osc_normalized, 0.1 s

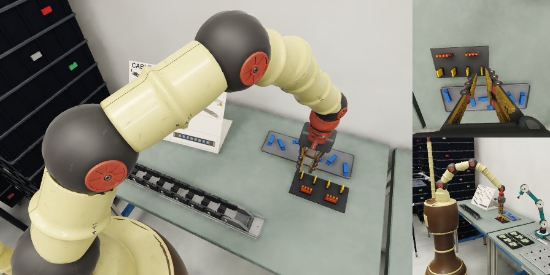R 615 -337 74, 0 1 -100, 1 100 1, 22. Base. Camera 37 -313 824, 56 35 -75, 45 -89 -8

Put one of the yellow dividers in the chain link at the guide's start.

[-0.003, 0.006, -0.055, 0.000, 0.000, 0.000, 0.66, 0.000, 0.000, 0.000]
